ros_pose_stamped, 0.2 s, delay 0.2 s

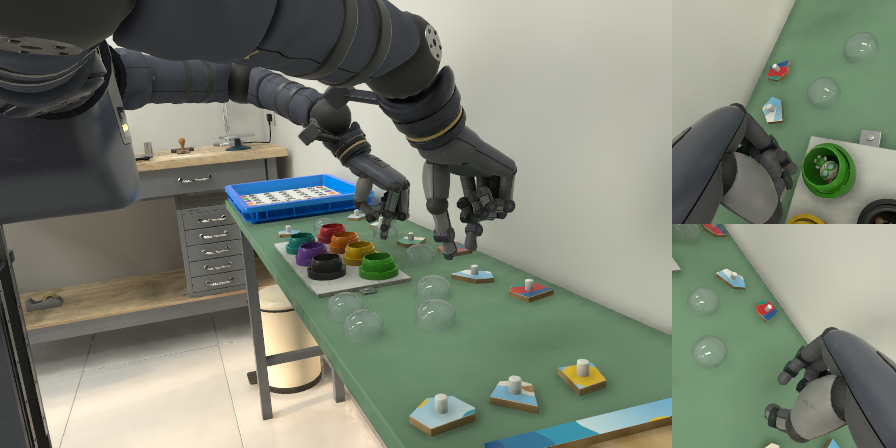R 471 -310 138, 0 0 -100, 91 42 0, 12, tips 15 28 124, 15 66 125, 7 44 74, -10 41 66, -21 39 60. L 510 19 74, -5 -5 -100, -67 74 0, 0, tips 21 -44 80, 18 -47 124, 6 -43 74, -10 -40 66, -22 -39 60. Base. Camera 179 -829 301, 27 94 -22, 95 -30 -8
right_pose: {position: {x: 0.4705, y: -0.3098, z: 0.1376}, orientation: {x: 0.537, y: 0.844, z: -0.002, w: 0.000}}
right_gripper: {position: 0.0122}
right_thumb: {thumb_x: 0.0149, thumb_y: 0.0276, thumb_z: 0.1242}
right_index: {index_x: 0.0150, index_y: 0.0659, index_z: 0.1255}
right_middle: {middle_x: 0.0067, middle_y: 0.0437, middle_z: 0.0743}
right_ring: {ring_x: -0.0100, ring_y: 0.0406, ring_z: 0.0663}
right_little: {little_x: -0.0211, little_y: 0.0389, little_z: 0.0597}
left_pose: {position: {x: 0.5099, y: 0.0188, z: 0.0740}, orientation: {x: 0.361, y: -0.932, z: 0.013, w: 0.032}}
left_gripper: {position: 0.0000}
left_thumb: {thumb_x: 0.0212, thumb_y: -0.0442, thumb_z: 0.0802}
left_index: {index_x: 0.0176, index_y: -0.0474, index_z: 0.1244}
left_middle: {middle_x: 0.0060, middle_y: -0.0435, middle_z: 0.0742}
left_ring: {ring_x: -0.0096, ring_y: -0.0403, ring_z: 0.0662}
left_little: {little_x: -0.0224, little_y: -0.0386, little_z: 0.0599}
base: {forward: 0.0000, left: 0.0000, turn_left: 0.000}

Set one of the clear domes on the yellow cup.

right_pose: {position: {x: 0.4706, y: -0.3100, z: 0.1375}, orientation: {x: 0.537, y: 0.844, z: -0.002, w: 0.000}}
right_gripper: {position: 0.0127}
right_thumb: {thumb_x: 0.0152, thumb_y: 0.0279, thumb_z: 0.1246}
right_index: {index_x: 0.0150, index_y: 0.0660, index_z: 0.1254}
right_middle: {middle_x: 0.0066, middle_y: 0.0437, middle_z: 0.0745}
right_ring: {ring_x: -0.0101, ring_y: 0.0407, ring_z: 0.0665}
right_little: {little_x: -0.0208, little_y: 0.0388, little_z: 0.0596}
left_pose: {position: {x: 0.4924, y: -0.0023, z: 0.0540}, orientation: {x: 0.357, y: -0.928, z: 0.098, w: 0.027}}
left_thumb: {thumb_x: 0.0216, thumb_y: -0.0438, thumb_z: 0.0807}
left_index: {index_x: 0.0174, index_y: -0.0484, index_z: 0.1250}
left_middle: {middle_x: 0.0060, middle_y: -0.0433, middle_z: 0.0744}
left_ring: {ring_x: -0.0096, ring_y: -0.0403, ring_z: 0.0661}
left_little: {little_x: -0.0221, little_y: -0.0386, little_z: 0.0601}
